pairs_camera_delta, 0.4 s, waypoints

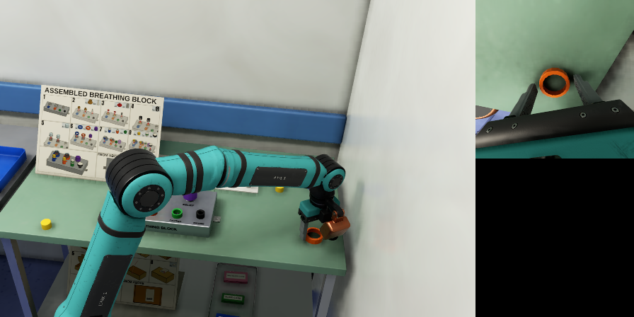R 232 222 1492, -5 82 58, 91 -20 37, 71. Base. Camera 1845, 5 -82 -57

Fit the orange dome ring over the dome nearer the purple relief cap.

position x=+0 y=+6 z=+4 rotation rx=-0.3 ry=+0.5 rz=+0.3 | base forward=+0 left=+0 turn_left=+0.0
